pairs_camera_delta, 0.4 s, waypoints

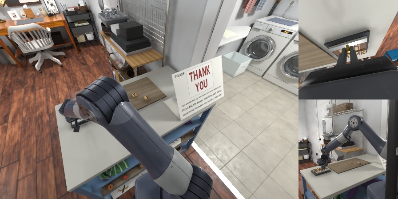R -402 104 762, -26 29 92, -85 39 -36, 13. Base. Head -12 47. Camera 687, 0 -68 -73

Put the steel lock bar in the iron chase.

position x=-1 y=-2 z=+1 grip=-13 | base forward=+0 left=+0 turn_left=+0.0 | head pan=+0.1 tilt=+0.0
